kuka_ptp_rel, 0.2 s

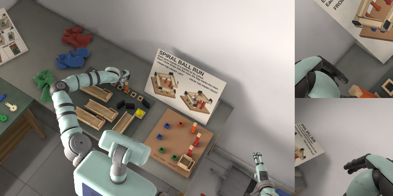R joints 4 63 47 106 126 -78 -7, 457 -462 1043, 49 29 -82, 71 41 57, 81, tips 13 -10 103, 18 89 104, 3 90 105. L joints 84 78 -85 92 80 -48 60, 622 343 847, 0 0 -100, -100 2 0, 17, tips 13 -19 104, 13 -59 106, 6 -37 62. Torso joints 175. Base. Camera -203 -299 2501, 42 25 -87, 53 -85 1

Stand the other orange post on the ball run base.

L: PTP_REL {A1 -1.09, A2 -0.61, A3 -0.06, A4 -0.59, A5 -1.23, A6 1.22, A7 -0.12}
L: GRIP(10.7)
L: SET_thumb({thumb_x 0.0, thumb_y -1.0, thumb_z 0.0})
L: SET_index({index_x 0.0, index_y 2.3, index_z 0.1})
